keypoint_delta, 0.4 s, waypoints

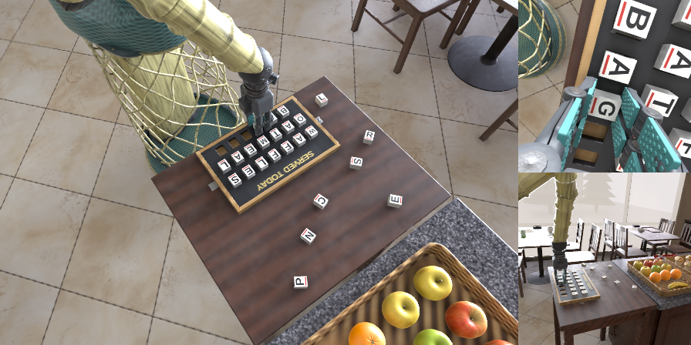R -38 856 610, 0 100 0, 57 0 -82, 30. Base. Camera 1768, -4 89 46, 100 4 0

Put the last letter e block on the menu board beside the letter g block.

R500500500495500509507500491 B500500500
